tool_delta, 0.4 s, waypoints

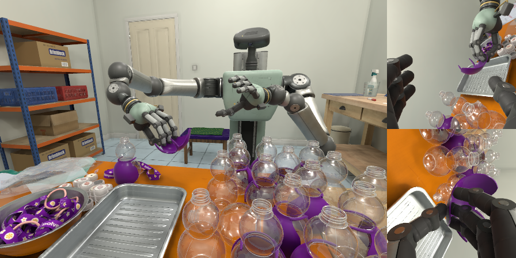R -82 170 553, 71 56 -43, 45 -83 -35, 0, tips 0 -13 143, 23 11 144, 0 0 147, -23 0 145. L 108 66 620, -84 1 -54, -33 78 53, 102, tips 0 61 145, 23 -59 146, 0 -59 146, -23 -59 146. Camera 1061, -1 25 97, 100 2 0

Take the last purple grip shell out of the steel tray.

R553530491472518543500t500515493i500496498m500485491r500491495 L505520520500500500501t500500500i500500500m500500500r500500500
